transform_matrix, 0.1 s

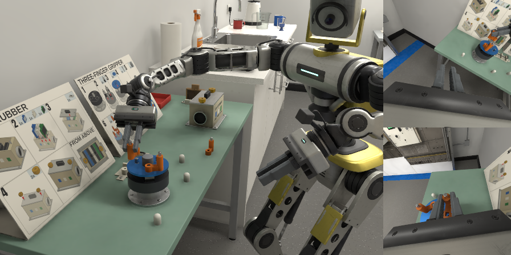R 661 -49 164, 42 71 -57, 86 -51 0, 16. L 471 285 205, 75 -32 -58, -39 -92 0, 13. Base. Camera 908 828 603, -40 -83 -39, -90 43 1
right matrix: 0.292 0.860 0.418 0.661 0.488 -0.510 0.709 -0.049 0.823 -0.003 -0.569 0.164; gripper: 0.016
left matrix: 0.531 -0.391 0.752 0.471 -0.223 -0.921 -0.321 0.285 0.817 0.002 -0.576 0.205; gripper: 0.013
base: 0.000 0.000 0.000

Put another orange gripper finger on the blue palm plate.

right matrix: 0.286 0.862 0.418 0.660 0.486 -0.506 0.712 -0.049 0.826 -0.001 -0.564 0.162; gripper: 0.000
